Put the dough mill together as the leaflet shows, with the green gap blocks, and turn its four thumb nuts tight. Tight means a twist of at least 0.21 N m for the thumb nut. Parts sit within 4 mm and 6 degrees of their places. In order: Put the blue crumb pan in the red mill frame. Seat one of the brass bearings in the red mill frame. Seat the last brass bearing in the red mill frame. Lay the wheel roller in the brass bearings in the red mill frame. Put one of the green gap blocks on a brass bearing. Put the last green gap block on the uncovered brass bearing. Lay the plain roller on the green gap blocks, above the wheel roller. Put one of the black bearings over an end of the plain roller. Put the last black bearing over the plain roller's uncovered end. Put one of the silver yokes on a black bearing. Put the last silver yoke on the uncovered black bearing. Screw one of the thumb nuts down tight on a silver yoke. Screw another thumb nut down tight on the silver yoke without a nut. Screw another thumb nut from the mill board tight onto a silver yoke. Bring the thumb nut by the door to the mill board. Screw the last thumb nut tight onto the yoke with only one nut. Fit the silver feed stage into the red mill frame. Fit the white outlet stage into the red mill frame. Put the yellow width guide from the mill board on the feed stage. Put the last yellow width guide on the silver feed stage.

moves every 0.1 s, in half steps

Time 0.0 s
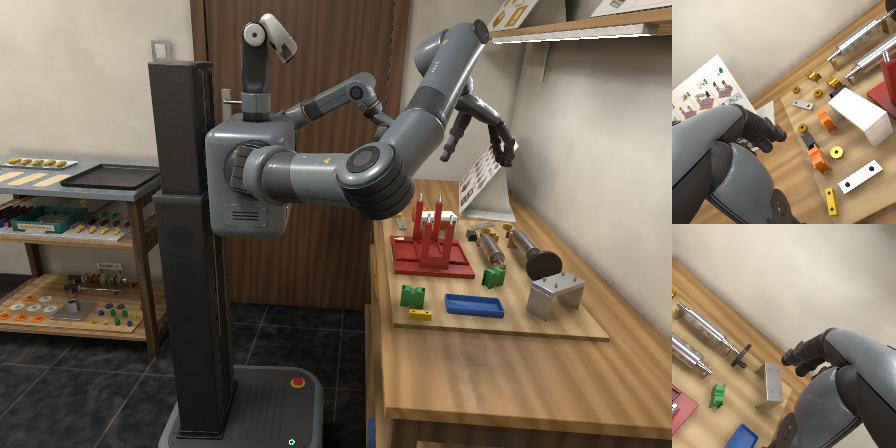C521 R576549478500600500600500501096t517487622i529606624m506607625r482607621e519543407 L547576595500600500400500499096t517513622i529394623m506393625r482393621e455563640

hold
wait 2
Re498494498 Le496496499
R500502500 L500502500
Re495488493 Le492490498
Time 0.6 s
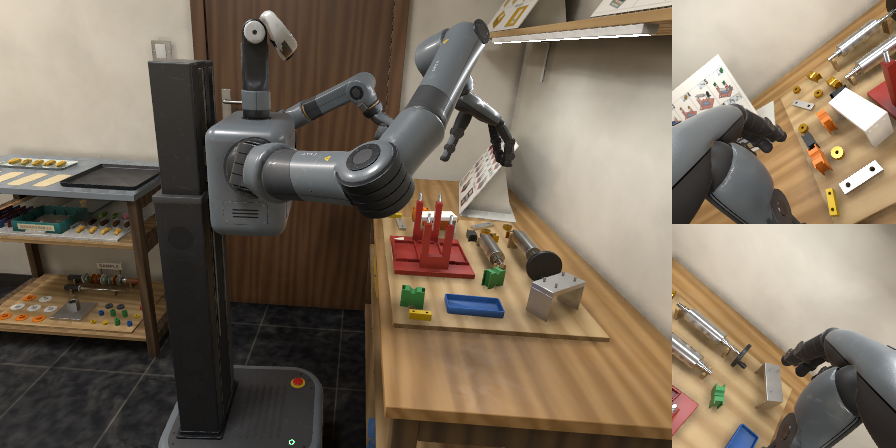C521 R576549478500600500600500501096t517487622i529606624m506607625r482607621e518542406 L547576595500600500400500499096t517513622i529394623m506393625r482393621e455562640

Re495486493 Le490486498
Re493482493 Le490482498
Re493484493 Le490486498
Re495482493 Le490482498
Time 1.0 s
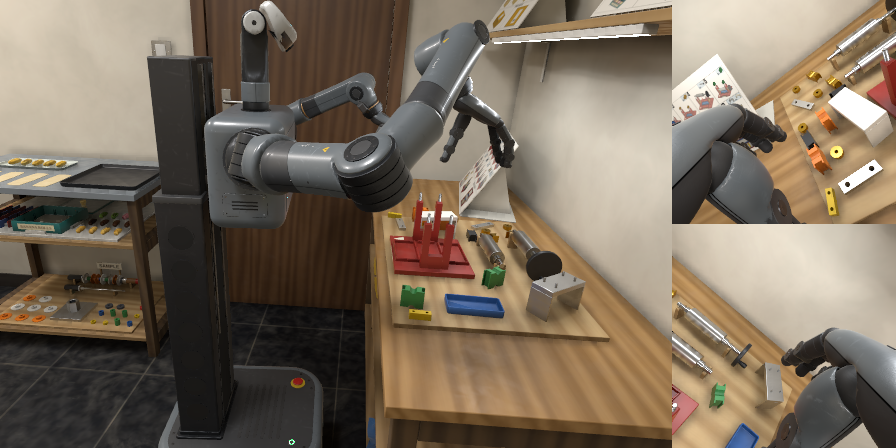C521 R576549478500600499600500501096t517487622i529606623m506607625r482607621e517539405 L547576595500600500400500499096t517513622i529394623m506393625r482393621e453559639

Re494480491 Le489480496
Re492476490 L500502502e487476495
Re492476490 Le487474495
Re493478493 Le489476496
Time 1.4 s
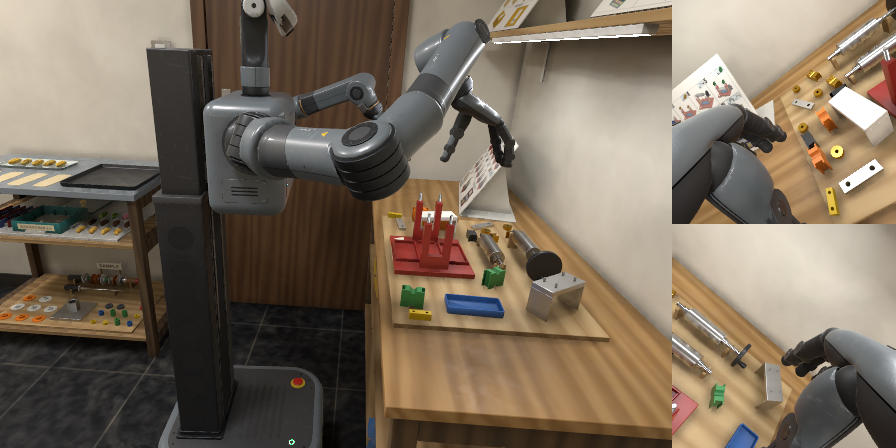C521 R576549478500600499600500501096t517487622i529606623m506607625r482607621e516534403 L547576595500600500400500499096t517513622i529394623m506393625r482393621e450554638

Re493480493 L502500500e491476496
Re493478493 Le489474496
R502500500e493472493 Le487468495
Re491470492 Le487466495
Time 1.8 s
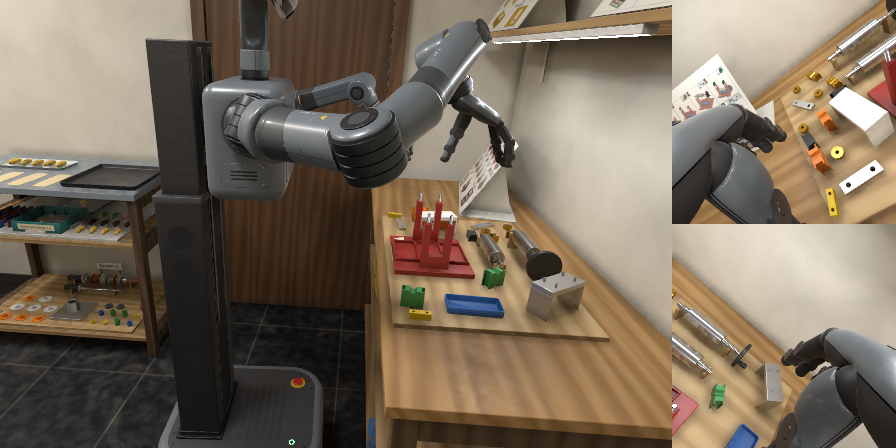C521 R576549478499600499600501501096t517487622i529606623m506607625r482607621e514529402 L547576595500600500400500499096t517513622i529394623m506393625r482393621e448548638

Re491472492 Le489466496
Re493472493 Le489468496
Re493472495 L500500502e489466496
Re493472495 Le491466496
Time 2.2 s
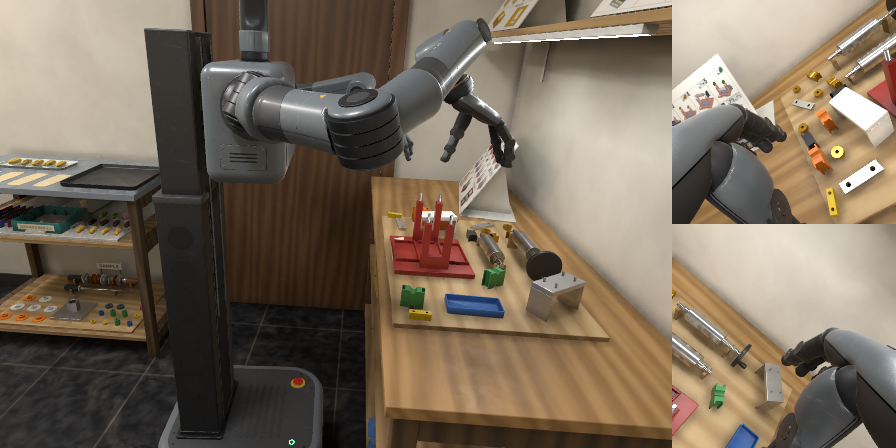C521 R576549478500600499600501501096t517487622i529606623m506607625r482607621e513523400 L547576595500600500400500499096t517513622i529394623m506393625r482393621e445541637

Re493474495 Le493468497
R500498500e494476497 Le494470497
Re494478497 L500500500e494472497
R500498500e494478497 Le496472497
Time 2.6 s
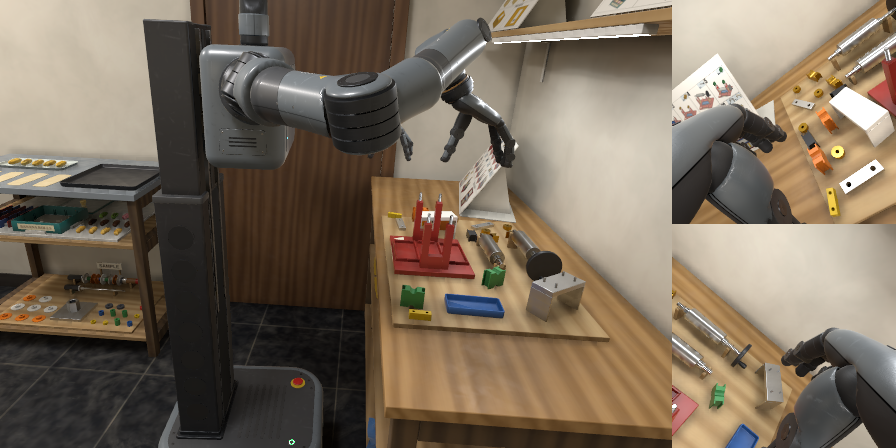C521 R576549478499600499600501501096t517487622i529606623m506607625r482607621e512518399 L547576595500600500400500499096t517513622i529394623m506393625r482393621e444534636

Re496480497 Le496476497
Re496486497 Le498484498
Re498490500 L500498500e498490498
Le498492500
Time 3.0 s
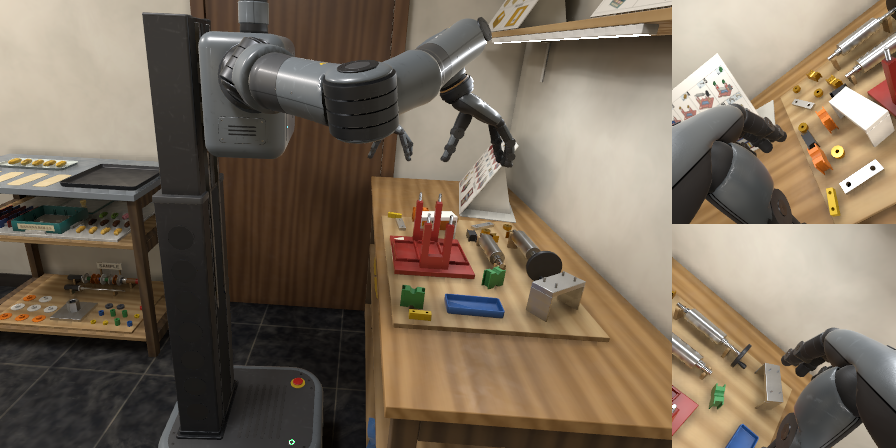C521 R576549478500600499600500501096t517487622i529606623m506607625r482607621e511514399 L547576595500600500400500499096t517513622i529394623m506393625r482393621e443530636

hold
L500498502
hold
hold
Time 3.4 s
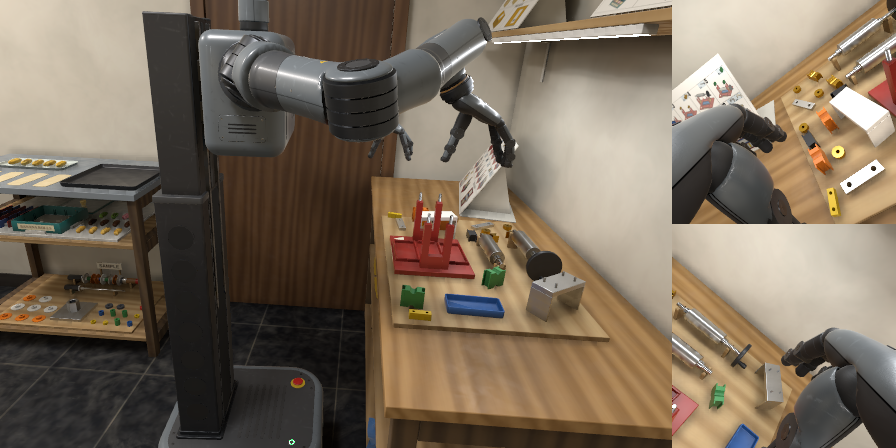C521 R576549478499600499600501501096t517487622i529606623m506607625r482607621e511514399 L547576595500600500400500499096t517513622i529394623m506393625r482393621e443530636

hold
B500500504
B500500514
B500500531
R499498504 B500500547
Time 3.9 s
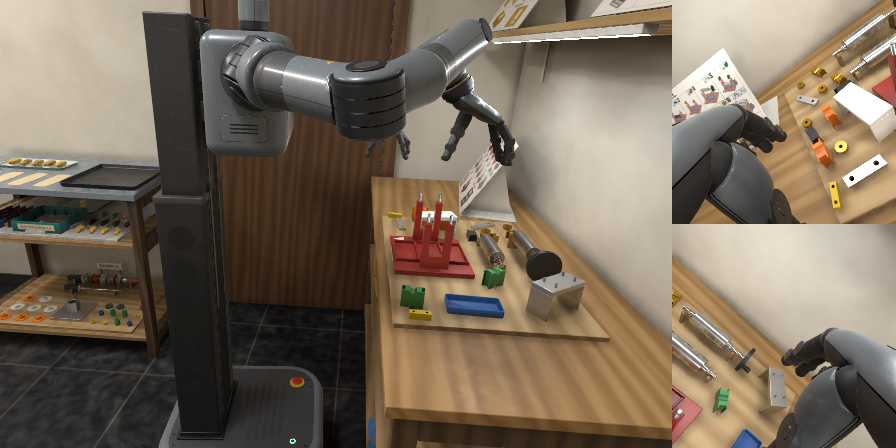C521 R577549482500600500600500505096t517487622i529606623m506607625r482607621e515514402 L543576598500600500400500496096t517513622i529394623m506393625r482393621e439530636

L497500503 B500500560
L496500505500498500500 B500500568
R499500502 B500500572
B500500572
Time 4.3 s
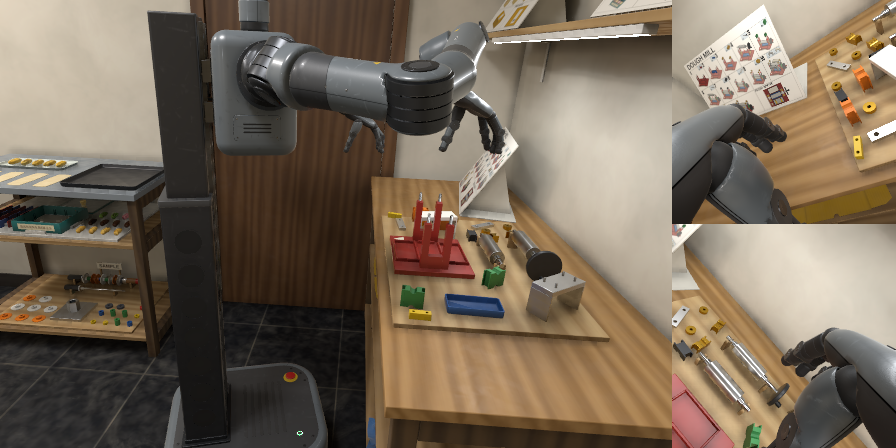C521 R580549509500600499597501524096t517487622i529606623m506607625r482607621e535514417 L524576617500600500403500476096t517513622i529394623m506393625r482393621e415530632

R500500500 B500500569
B500500563
B500500553
L501500498 B500500539
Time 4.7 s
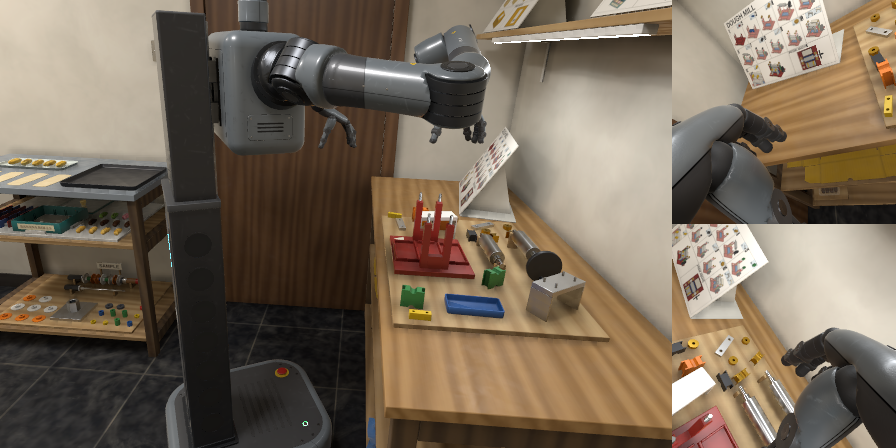C521 R578549535500600499591501542096t517487622i529606623m506607625r482607621e551514436 L503576630500600500409500458096t517513622i529394623m506393625r482393621e392530624

R501500496 B500500523
B502500508
R502500494 L504498498500502500500 B513500501
B528500500
